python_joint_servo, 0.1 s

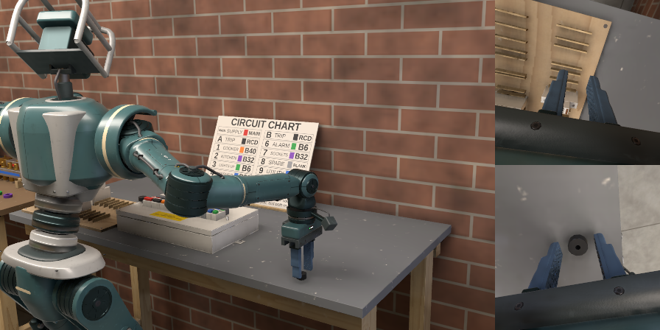R joints 108 120 -115 105 -101 83 -103, 204 -592 19, 0 0 -100, -100 -1 0, 42. L joints 106 84 -101 108 -87 95 -66, 380 435 142, -1 0 -100, 100 1 -1, 26. Torso joints 411. Base. Camera -883 -1242 569, 78 58 -23, 59 -81 -3
right.servo_j([1.881, 2.100, -2.004, 1.829, -1.764, 1.453, -1.802])
right.gripper.move(0.042)
left.servo_j([1.844, 1.474, -1.754, 1.883, -1.517, 1.652, -1.153])
left.gripper.move(0.026)
torso.move(0.411)
base.move(0.000, 0.000, 0.000)

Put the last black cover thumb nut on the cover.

right.servo_j([1.906, 2.103, -2.040, 1.822, -1.779, 1.439, -1.805])
right.gripper.move(0.016)
left.servo_j([1.841, 1.475, -1.756, 1.884, -1.519, 1.648, -1.153])
torso.move(0.412)
